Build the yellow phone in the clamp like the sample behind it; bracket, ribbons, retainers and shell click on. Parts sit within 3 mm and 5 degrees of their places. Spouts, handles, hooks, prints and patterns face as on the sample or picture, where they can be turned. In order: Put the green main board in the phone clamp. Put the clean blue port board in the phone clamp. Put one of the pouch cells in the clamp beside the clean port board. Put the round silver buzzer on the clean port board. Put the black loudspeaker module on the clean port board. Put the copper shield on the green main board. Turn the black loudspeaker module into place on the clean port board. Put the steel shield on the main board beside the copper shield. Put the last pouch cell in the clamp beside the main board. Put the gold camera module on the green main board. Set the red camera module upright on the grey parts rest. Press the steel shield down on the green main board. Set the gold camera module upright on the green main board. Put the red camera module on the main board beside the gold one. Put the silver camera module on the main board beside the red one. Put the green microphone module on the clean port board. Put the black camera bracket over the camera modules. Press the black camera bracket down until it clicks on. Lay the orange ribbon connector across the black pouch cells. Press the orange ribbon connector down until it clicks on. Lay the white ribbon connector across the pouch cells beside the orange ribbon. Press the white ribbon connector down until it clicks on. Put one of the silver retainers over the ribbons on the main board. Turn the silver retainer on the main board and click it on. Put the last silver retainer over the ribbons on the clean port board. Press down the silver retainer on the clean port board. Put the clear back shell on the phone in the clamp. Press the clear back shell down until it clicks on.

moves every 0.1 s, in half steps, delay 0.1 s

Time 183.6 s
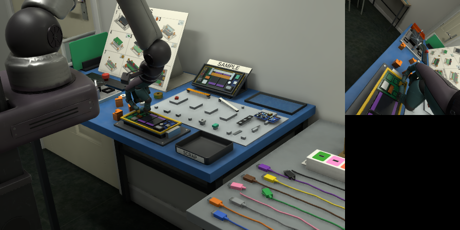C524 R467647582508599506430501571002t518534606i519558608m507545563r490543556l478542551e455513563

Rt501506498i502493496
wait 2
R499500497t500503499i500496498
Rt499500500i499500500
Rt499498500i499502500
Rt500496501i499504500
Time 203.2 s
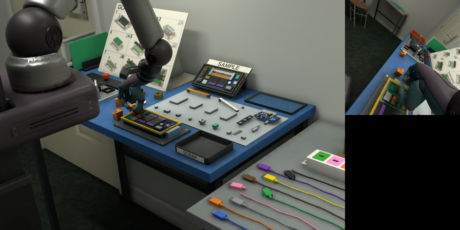C524 R460645581494600501428495569006t518532607i518562608m506543574r490540566l479539559e459512560

hold
R501500498
R501504498
R501508496
R499510496499502502500
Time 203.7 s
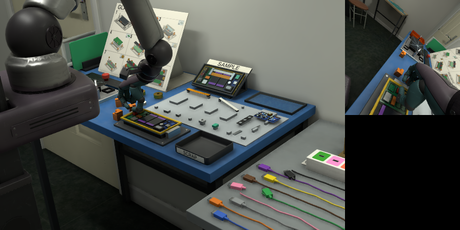C524 R460646581494600502428494569006t518532607i518562608m506543574r490540566l479539559e460512561

R499510496
R499512496
R499516496500500500500
R499518496
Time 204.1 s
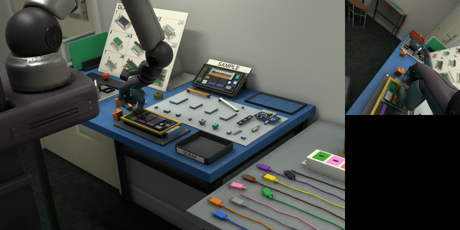C524 R461647581493600501429494570004t517533604i518562608m506543574r490540566l479539559e460513561

R499498497t500497504
hold
Rt500496505
Rt500496504
